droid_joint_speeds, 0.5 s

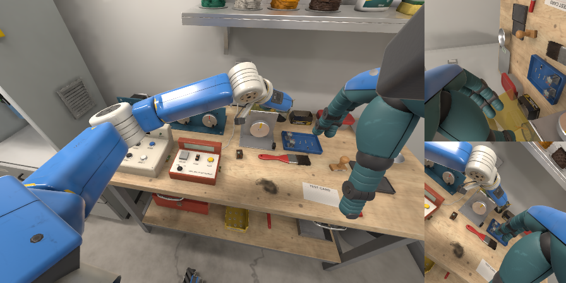R joints 133 77 -64 142 -63 92 -83, 291 -93 1336, 0 0 -100, 100 0 0, 96, tips 15 -12 123, 21 106 124, 4 106 125. L joints 70 35 -52 99 48 -56 -27, 656 -64 1172, 75 4 -66, -6 100 0, 30, tips 16 -24 124, 21 -69 125, 4 -69 125. Torso joints 699. Base. Camera 132 19 1493, 69 17 -70, 24 -97 0

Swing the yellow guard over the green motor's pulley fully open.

[0.00, 0.00, 0.00, 0.00, 0.00, 0.00, 0.00, 0.00, 0.000, 0.000, 0.000, 0.000, 0.000, 0.000, 0.000, 0.000, 0.000, 0.21, -0.16, 0.02, -0.70, 0.38, 0.21, -0.52, 0.69, 0.000, 0.000, 0.000, 0.000, 0.000, 0.000, 0.000, 0.000, 0.000, 0.000, 0.000, 0.000, 0.000]
